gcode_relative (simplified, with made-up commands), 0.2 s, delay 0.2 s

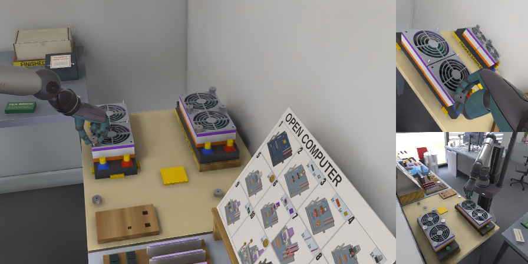R 448 122 106, -1 0 -100, 98 18 -1, 17, tips 15 31 124, 24 62 125, 7 63 125, -10 42 56, -22 42 51. Base. Camera 245 -1001 848, 36 76 -54, 91 -41 2

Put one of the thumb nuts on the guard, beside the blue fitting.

G91 G1 X-0.2 Y0.4 Z-0.6 A0.0 B0.0 C0.0 S1.9
